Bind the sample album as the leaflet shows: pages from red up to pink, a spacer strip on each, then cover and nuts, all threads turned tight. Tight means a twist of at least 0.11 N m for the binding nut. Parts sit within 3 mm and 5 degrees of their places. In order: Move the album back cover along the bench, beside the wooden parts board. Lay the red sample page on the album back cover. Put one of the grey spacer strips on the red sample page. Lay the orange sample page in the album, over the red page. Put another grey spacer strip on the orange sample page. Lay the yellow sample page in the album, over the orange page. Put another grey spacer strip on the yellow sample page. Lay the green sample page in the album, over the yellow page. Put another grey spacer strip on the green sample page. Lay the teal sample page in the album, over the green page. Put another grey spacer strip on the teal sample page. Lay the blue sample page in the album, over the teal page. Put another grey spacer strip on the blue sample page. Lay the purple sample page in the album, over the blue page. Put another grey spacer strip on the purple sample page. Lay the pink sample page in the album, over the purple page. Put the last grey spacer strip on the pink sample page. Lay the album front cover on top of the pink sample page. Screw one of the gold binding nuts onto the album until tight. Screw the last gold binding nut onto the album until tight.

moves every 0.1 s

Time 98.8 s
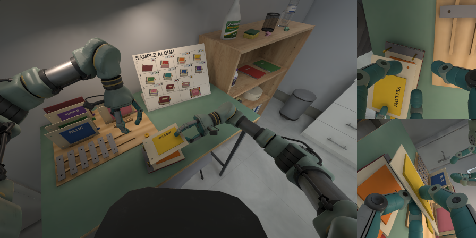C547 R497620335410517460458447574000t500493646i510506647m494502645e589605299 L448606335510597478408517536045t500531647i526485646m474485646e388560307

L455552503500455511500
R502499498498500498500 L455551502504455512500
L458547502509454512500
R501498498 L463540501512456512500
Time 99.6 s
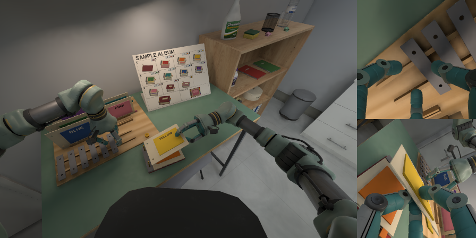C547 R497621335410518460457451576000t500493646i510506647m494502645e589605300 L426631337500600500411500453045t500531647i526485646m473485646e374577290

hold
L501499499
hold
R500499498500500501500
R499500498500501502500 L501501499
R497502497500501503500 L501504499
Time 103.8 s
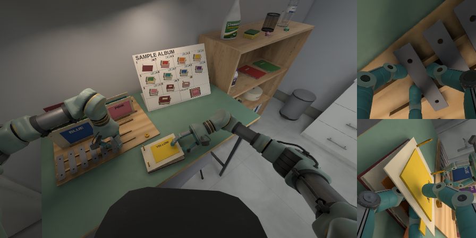C547 R493635334412533466453448571016t500484647i515508647m486506647e588608297 L426639337500600500411500454028t500523647i517488646m482487646e374581289

Ri499500500
hold
hold
hold
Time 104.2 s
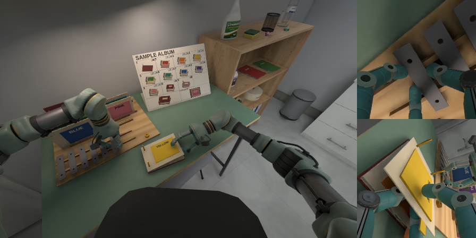C547 R493635334412533466453448571017t500484647i514508647m486507647e588608297 L426639337500600500411500454028t500523647i517489646m482487646e374581289

R503499500
R507499501
R513499504
R518498506
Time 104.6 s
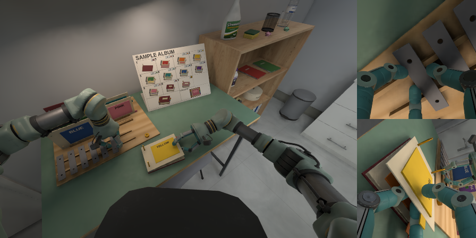C547 R496636335412533466453448571017t500484647i514508647m486508647e589608297 L426639337500600500411500454027t500523647i517489646m482487646e374581289

R521498508 L501493499
R522497508t500497500i502501500m498502500 L501488499
R524495508 L500483499
R525491509 L501483498500502500500
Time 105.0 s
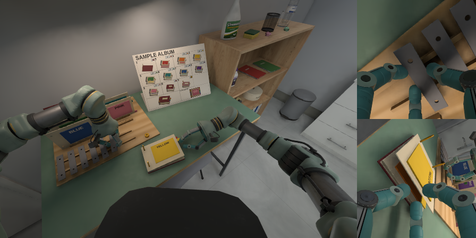C547 R503635338412533466453448571021t500481647i516509647m484509647e591605298 L425635337500600500411500454028t500524647i517489646m482487646e374580289

R526485510 L502486498500509500500
R525480509 L504489497500519500500
R521482507 L506488496500534500500
R514485504 L509484494500547500500
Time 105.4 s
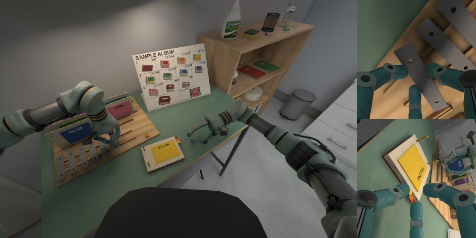C547 R511629342412533466453448571022t500481647i516509647m484509647e595601299 L427631336500600500402500480028t500524647i517488646m482487646e373576290

R508492502 L512479493501556500500
L515477492501559500500
R501498499 L517479491500559500500
L520484489500559500500
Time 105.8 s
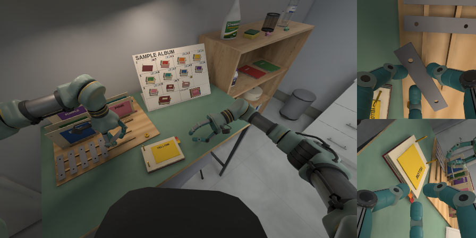C547 R513628342412533466453448571022t500481647i516509647m484509647e596599299 L432624334500600500412500548028t500524647i517488646m482487646e374570293

L522490488500559500500
L524494487500560500500
L526496486500560500500
L527497486500559500500
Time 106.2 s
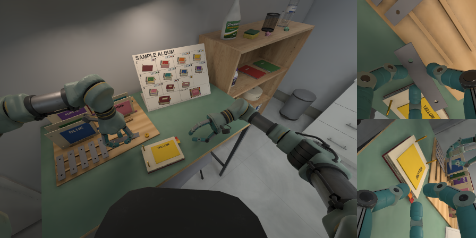C547 R513628342412533466453448571022t500481647i516509647m484509647e596599299 L440622330500600500467500594028t500524647i517488646m482487646e377565297

L527498486500559500500
L526499486500559500500
L526500485500559500500
L526500486500559500500
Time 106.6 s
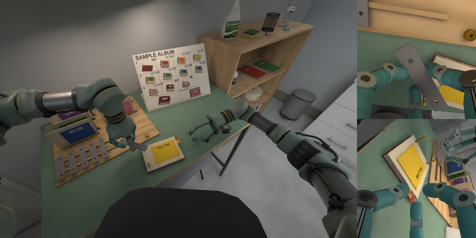C547 R513628342412533466453448571022t500481647i516509647m484509647e595599299 L449622325500600500537500593028t500524647i517488646m482487646e382562302

L524501486500559500500
L521501489501557499500
L515502491500548499500
L510501494500535500500
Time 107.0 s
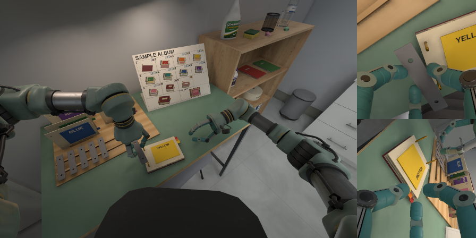C547 R513628342412533466453448571022t500481647i516509647m484509647e595599299 L456623322500600500586500551028t500524647i517488646m482487646e387559307

L505500496500519500500
hold
hold
L500499499500500500500
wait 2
